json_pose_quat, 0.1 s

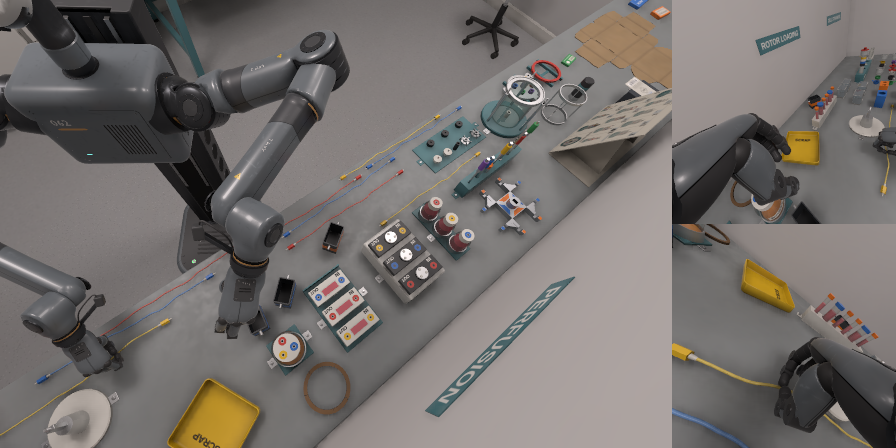R 581 -82 809, 1 -1 -100, 89 45 0, 0, tips 18 38 108, 24 51 109, 6 44 65, -13 42 58. L 520 284 1119, 0 -37 -93, -100 -1 0, 32, tips 17 -22 123, 26 -71 125, 6 -71 124, -13 -40 67. Base. Camera 624 460 1780, -39 7 -92, 5 100 6
{"right": {"position": [0.581, -0.082, 0.809], "rotation": [0.006, 0.526, 0.850, -0.002], "gripper": 0.000, "thumb": [0.018, 0.038, 0.108], "index": [0.024, 0.051, 0.109], "middle": [0.006, 0.044, 0.065], "ring": [-0.013, 0.042, 0.058]}, "left": {"position": [0.520, 0.284, 1.119], "rotation": [0.133, 0.696, -0.693, 0.133], "gripper": 0.032, "thumb": [0.017, -0.022, 0.123], "index": [0.026, -0.071, 0.125], "middle": [0.006, -0.071, 0.124], "ring": [-0.013, -0.040, 0.067]}, "base": [0.000, 0.000, 0.000]}

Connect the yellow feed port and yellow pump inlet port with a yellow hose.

{"right": {"position": [0.581, -0.082, 0.817], "rotation": [0.005, 0.526, 0.851, -0.003], "thumb": [0.018, 0.041, 0.106], "index": [0.024, 0.047, 0.107]}, "left": {"thumb": [0.017, -0.022, 0.124], "index": [0.025, -0.072, 0.125]}}
